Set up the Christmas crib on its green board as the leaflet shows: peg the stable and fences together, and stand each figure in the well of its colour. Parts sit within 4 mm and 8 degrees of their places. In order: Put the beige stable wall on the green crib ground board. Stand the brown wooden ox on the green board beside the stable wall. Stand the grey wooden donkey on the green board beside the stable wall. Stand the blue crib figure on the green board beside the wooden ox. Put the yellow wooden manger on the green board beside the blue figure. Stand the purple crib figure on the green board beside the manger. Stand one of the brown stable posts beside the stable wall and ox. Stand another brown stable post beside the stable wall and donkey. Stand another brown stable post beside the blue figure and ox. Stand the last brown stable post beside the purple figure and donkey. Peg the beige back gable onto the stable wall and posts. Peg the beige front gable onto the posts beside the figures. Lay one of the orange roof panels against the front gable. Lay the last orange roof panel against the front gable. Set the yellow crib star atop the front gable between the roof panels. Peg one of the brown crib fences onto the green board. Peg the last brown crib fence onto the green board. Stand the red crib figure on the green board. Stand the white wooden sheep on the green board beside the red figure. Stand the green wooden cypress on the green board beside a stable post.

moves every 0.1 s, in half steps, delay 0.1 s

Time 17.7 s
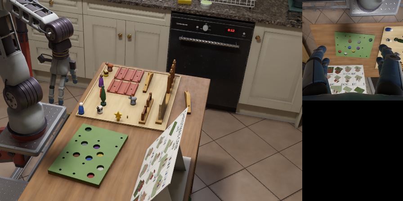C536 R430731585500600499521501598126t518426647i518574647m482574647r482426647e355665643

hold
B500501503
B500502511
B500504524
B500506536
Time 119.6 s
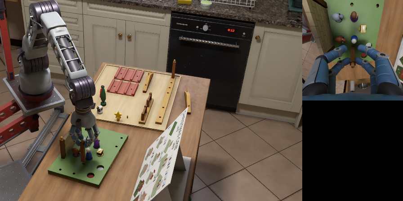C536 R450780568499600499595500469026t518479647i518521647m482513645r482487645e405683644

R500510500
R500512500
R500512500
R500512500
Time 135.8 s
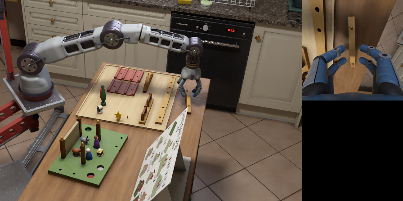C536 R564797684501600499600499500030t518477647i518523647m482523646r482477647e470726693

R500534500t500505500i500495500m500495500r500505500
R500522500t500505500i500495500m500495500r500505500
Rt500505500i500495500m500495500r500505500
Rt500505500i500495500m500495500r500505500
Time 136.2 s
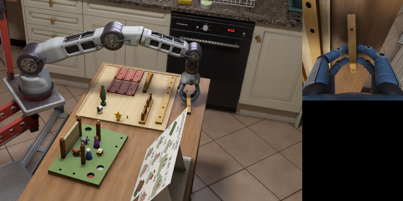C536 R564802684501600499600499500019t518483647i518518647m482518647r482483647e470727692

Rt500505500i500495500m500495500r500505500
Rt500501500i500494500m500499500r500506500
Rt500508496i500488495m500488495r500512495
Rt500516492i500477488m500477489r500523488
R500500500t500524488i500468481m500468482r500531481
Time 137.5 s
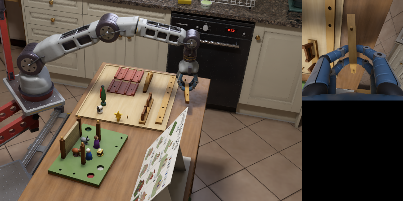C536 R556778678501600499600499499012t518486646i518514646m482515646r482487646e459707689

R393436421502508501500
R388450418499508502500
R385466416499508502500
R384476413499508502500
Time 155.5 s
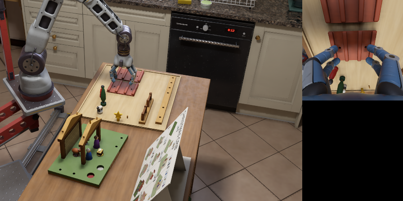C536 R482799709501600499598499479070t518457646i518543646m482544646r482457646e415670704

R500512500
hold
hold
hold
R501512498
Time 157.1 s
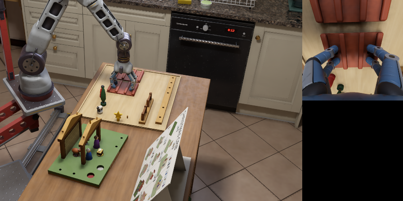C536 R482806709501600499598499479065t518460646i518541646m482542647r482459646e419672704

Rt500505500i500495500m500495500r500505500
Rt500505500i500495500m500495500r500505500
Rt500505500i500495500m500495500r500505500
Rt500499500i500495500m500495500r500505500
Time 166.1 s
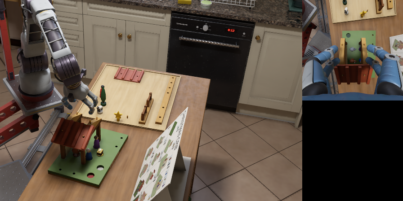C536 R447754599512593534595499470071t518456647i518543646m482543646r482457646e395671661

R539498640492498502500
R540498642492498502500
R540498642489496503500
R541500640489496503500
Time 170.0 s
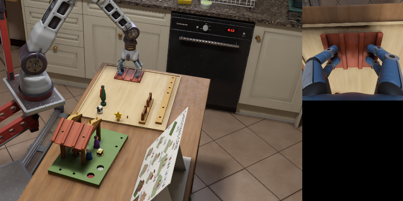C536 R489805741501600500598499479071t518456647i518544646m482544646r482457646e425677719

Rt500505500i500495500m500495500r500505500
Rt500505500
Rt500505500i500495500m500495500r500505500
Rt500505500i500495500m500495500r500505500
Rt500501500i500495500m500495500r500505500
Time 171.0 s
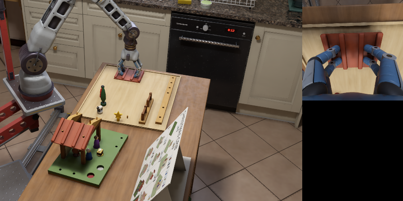C536 R489805741501600500598499479058t518461647i518535646m482536646r482462647e425677719

Rt500517497i500478495m500478495r500524495
Rt500517496i500475494m500475494r500526494
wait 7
R500496500
R500488500
R499464497
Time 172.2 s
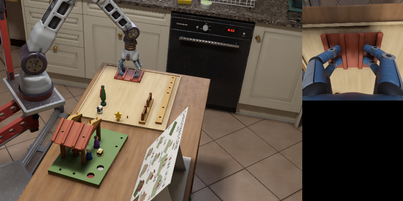C536 R489805741501600500598499479054t518464647i518534646m482534646r482464646e424676719

R500434493
R495402478497500501500
R488384458
R482382433495500501500
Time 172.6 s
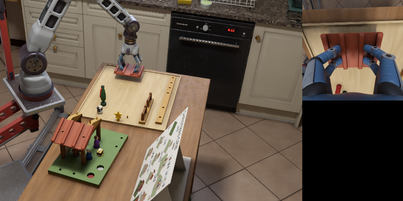C536 R488790738501600499598499479054t518464647i518534646m482534646r482464646e414670714

R476396408492502502500
R470416391491502504500
R467432377490502505500
R467448370487502506500
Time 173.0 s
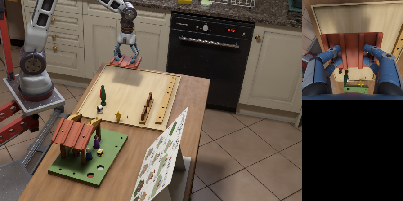C536 R483771719499600495598499478054t518464647i518534646m482534646r482464646e399664705

R464460366485504505500
R462472362484504504500
R463482361484504504500
R464490359482504506500
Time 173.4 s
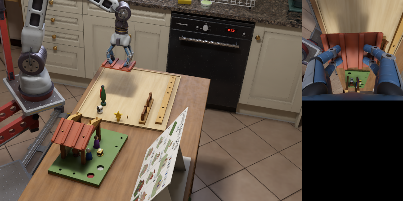C536 R475763692496599485597500475054t518464647i518534646m482534646r482464646e391662700

R461494360482504506500
R461498360484504504500
R462498358484502504500
R462500358484502504500
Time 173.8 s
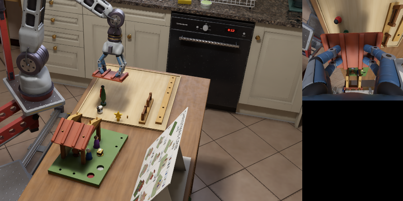C536 R467761663493597476596500473054t518464647i518534646m482534646r482464646e388662696

R462502358484502504500
R461502360484504504500
R464502359484504504500
R463502361486502503500
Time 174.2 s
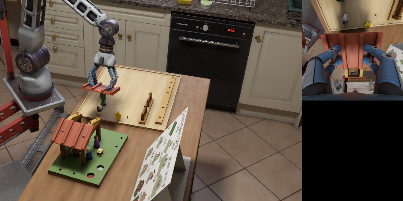C536 R459761635489594466595500470054t518464647i518534646m482534646r482464646e389662692

R463504361489502503500
R467508377490500501500
R476518408492500502500
R486520442
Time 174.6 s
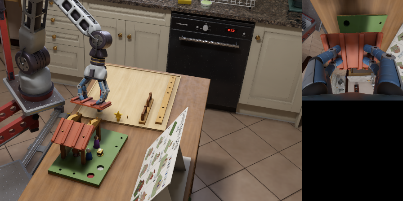C536 R452762609488591461595500469054t518464647i518534646m482534646r482464646e392664684

R494522471
R497514489
R501508498
hold
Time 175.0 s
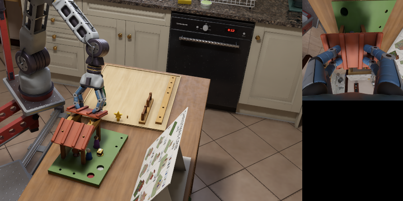C536 R450766604487590459595500469054t518464647i518534646m482534646r482464646e394665682

hold
R500500500
R501502498
R499504497
R499504497
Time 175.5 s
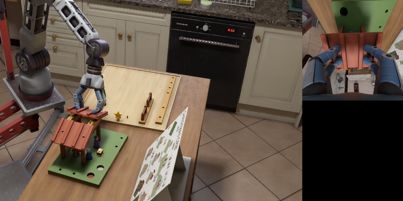C536 R450766603487590459595500469054t518464647i518534646m482534646r482464646e394665682

R499506497
R499508497
R499510495
R499510495
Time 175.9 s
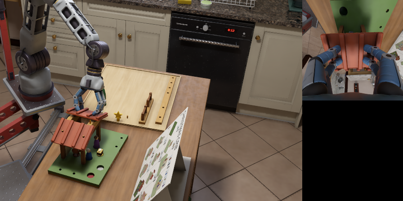C536 R450768603487590459595500469054t518464647i518534646m482534646r482464646e395665681

R499510495
R498510496
R498508496
hold
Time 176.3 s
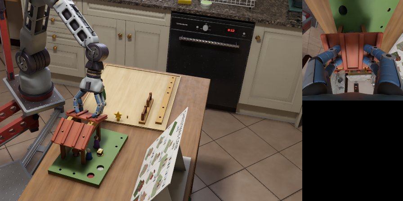C536 R450770602487590459595500469054t518464647i518534646m482534646r482464646e396665680

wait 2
R500502500501502498500t500508499i500488498m500488498r500512498
R500500500t500499500i500499500m500499500r500501500
R500500500500500500500i500501500m500501500r500499500
hold
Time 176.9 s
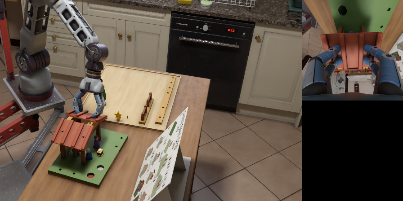C536 R450769602487590459595499469057t518463647i518535647m482536647r482463646e396665680

Rt500499500i500501500m500501500r500499500
hold
Rt500495500i500505500m500505500r500495500
R500498500t500494500i500509500m500507500r500493500
R500492500t500496500r500492500
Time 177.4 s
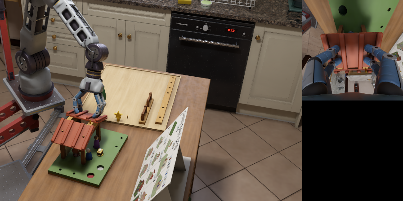C536 R450769602487590459595499469066t518458647i518540647m482540647r482459646e396665680

R502482504501502498500i500504500r500496500
R518472520502512492500r500499500
R538470542506526487500i500499500r500501500
R560480567510550476500
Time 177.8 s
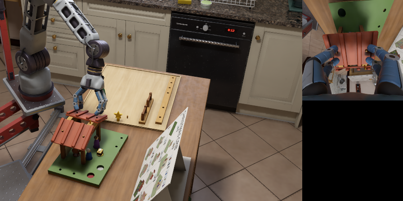C536 R453765606488592462592495461072t518457647i518544647m482543647r482455646e395665682

R574496582514572469500
R576508586518584466500r500501500
R574518582521588469500
R571530580524590472500
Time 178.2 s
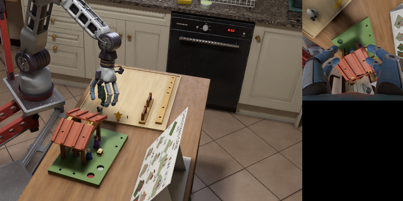C536 R468766623493597477557485419071t518457647i518544647m482544646r482456646e400666683

R569546579524590475500
R565574574523582481500
R557596565520570486500
R538598542514546492500
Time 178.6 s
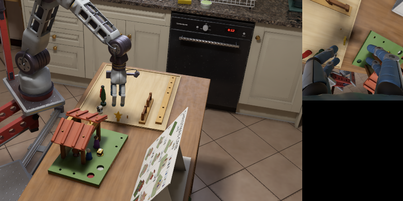C536 R482779638498600495502495400071t518457647i518544647m482544646r482456646e410670680

R517580522510526495500
R505554508
R502532501501504498500
hold
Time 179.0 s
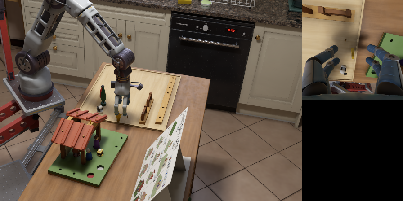C536 R484791641500600499491499400071t518457647i518544647m482544646r482456646e416673677

R500504500500502500500
hold
hold
R500504500t500502500i500498500m500498500r500502500
R500510500t500505500i500495500m500495500r500505500
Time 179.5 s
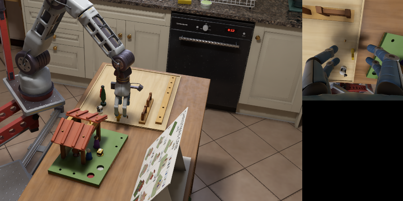C536 R484791641500600499490499401071t518457647i518544647m482544646r482456646e416673677

R500514500t500508500i500491500m500491500r500509500
R500518500t500510500i500489500m500489500r500511500
R500518500t500511500i500488500m500488500r500512500
R500520500t500512500i500488500m500488500r500512500
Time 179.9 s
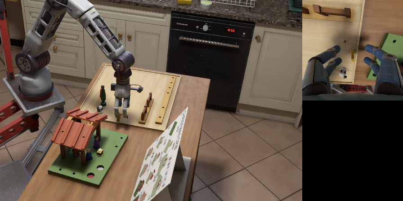C536 R484795641500600499490499401053t518466647i518535647m482535647r482465647e418674676

R500520500t500512500i500488500m500488500r500512500
R500520500t500508500i500492500m500492500
R500518500t500505498i500492498m500493498r500507498
R500514500t500501500i500499500m500499500r500501500
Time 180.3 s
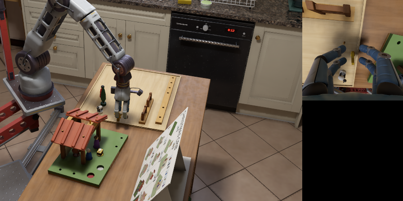C536 R484798641500600499490499401028t518479647i518522647m482522647r482478647e420676675

R500510500t500502500i500497500m500497500r500503500
R500506500t500503499i500495499m500496499r500504499
R500504500t500510496i500485495m500485495r500515495
Rt500501500i500499500m500499500r500501500
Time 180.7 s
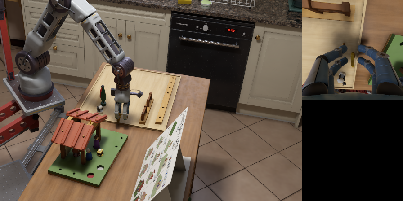C536 R484800641500600499490499401020t518482646i518518646m482518646r482482646e421676675

Rt500502501i500497500m500497500r500503500
Rt500495503i500507503m500506503r500494503
Rm500504502r500496502
Rm500492498r500508498
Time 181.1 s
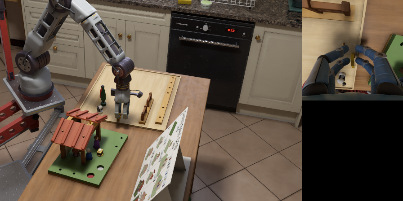C536 R484801641500600499490499401016t518483646i518515646m482516646r482484646e421676675

Rt500499500m500491497r500509497
Rm500491497r500509497
Rm500492497r500508497
Rm500491496r500509496
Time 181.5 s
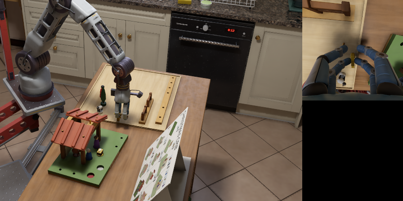C536 R484801641500600499490499401021t518481647i518518646m482510644r482490644e421676675

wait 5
R500492500
R500480500500498500500
R499456497500496500500
R499432495500494500500
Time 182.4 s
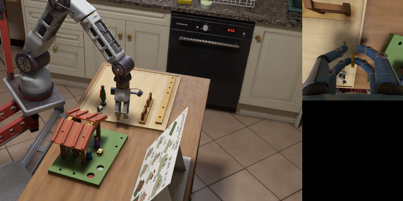C536 R484797641500600499491499400021t518481647i518518646m482510644r482490644e419675676

R496402488500488500500
R489384479500480500500
R482376464500470500500
R475380449502460501500
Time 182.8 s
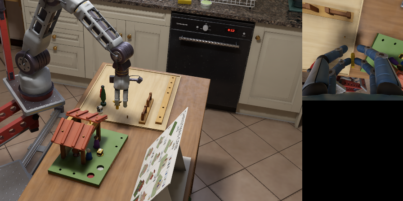C536 R482775637501600499504499400021t518481647i518518646m482510644r482490644e408669679

R467392431502446501500
R459406417500434500500
R452426401499424502500
R448442393499416502500
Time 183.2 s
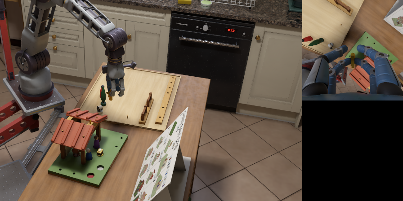C536 R474755621501600499546499411021t518481647i518518646m482510644r482490644e401667677

R445462387499414502500
R441472385500416500500
R445486387499426502500
R449496394499438502500
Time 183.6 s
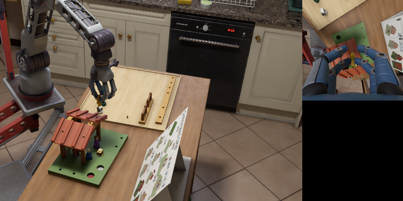C536 R462749598500600500586499449021t518481647i518518646m482510644r482490644e400670668

R462512421499458502500
R475522449498476499500
R488522477498490499500
R495516492
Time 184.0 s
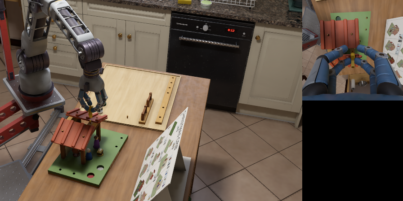C536 R456752586501600499595499469021t518481647i518518646m482510644r482490644e401672661

hold
hold
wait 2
R500502500
hold
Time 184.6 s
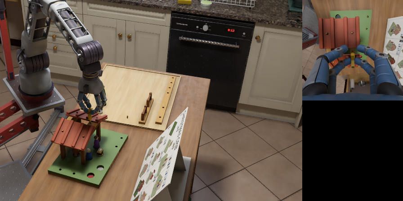C536 R456753586500600499595499469021t518481647i518518646m482510644r482490644e401672661

R500504500
R500506500
R500508500
R500510500
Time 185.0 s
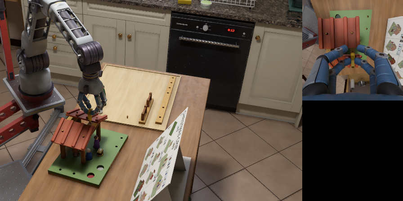C536 R456754586500600499595499469021t518481647i518518646m482510644r482490644e401672661

R500512500
R500512500
R500512500
R500512500
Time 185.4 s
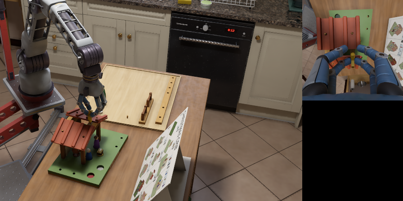C536 R456756586500600499595499469021t518481647i518518646m482510644r482490644e401673661

R500512500
R500510500
R500508500
hold
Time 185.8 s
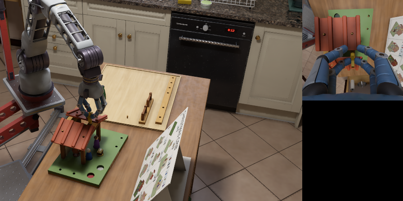C536 R456758586500600499595499469021t518481647i518518646m482510644r482490644e401673660

R500502500
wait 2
Rm500496498r500504498
R500500500m500499500r500501500
Rt500499500m500501500r500499500
Ri500501500
R500500500t500498500i500502500m500501500r500499500
Rt500498500i500503500m500501500r500499500
Rt500495500i500506500m500506500r500494500
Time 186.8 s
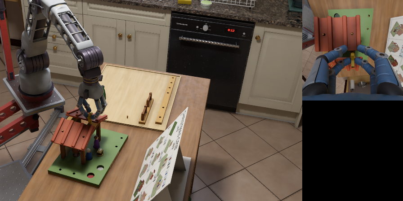C536 R456758586500600499595499469024t518479647i518520646m482512644r482488644e401673660

R500498500t500492500i500508500m500513501r500487501
R500492500t500490500i500511500m500517502r500483502
R502482504t500489500i500512500m500517502r500483502
R518472520499508502500t500489500i500512500m500516501r500484501
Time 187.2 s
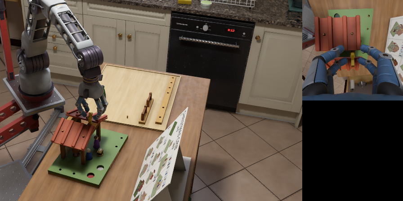C536 R456757586500600499595499469045t518469647i518530647m482527646r482473646e401673661

R540468543499518502500t500488500i500512500m500514501r500486501
R568476569500534500500t500488500i500512500m500514500r500486500
R585490591501550498500t500488500i500512500m500513500r500487500
R598504604501564498500i500509500m500510500r500490500
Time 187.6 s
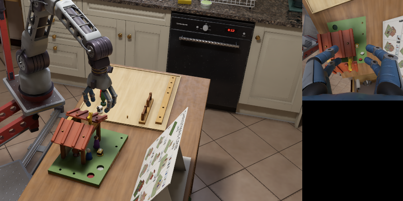C536 R468752599500600499586499449074t518454647i518544647m482543647r482457646e404671667

R599512607500574500500t500496500
R600518605500580500500
R598524604501584498500
R597536603501582498500
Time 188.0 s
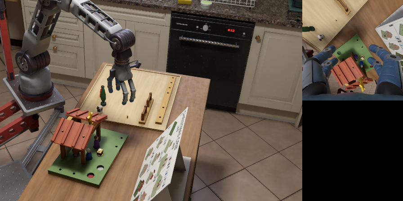C536 R488755620500600498547499412082t518451647i518549647m482549647r482451647e412673673

R593548601501580498500
R588566593501572498500
R579580585501562498500
R565602570501548498500
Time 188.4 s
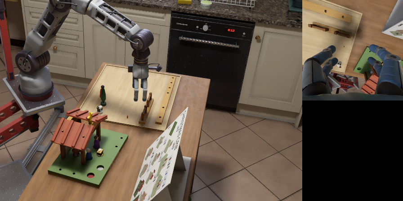C536 R506768639500600499499499400083t518451647i518549647m482549647r482451647e424678677

R549614553501536498500
R528604531501524498500
R514580516501514498500
R504548505
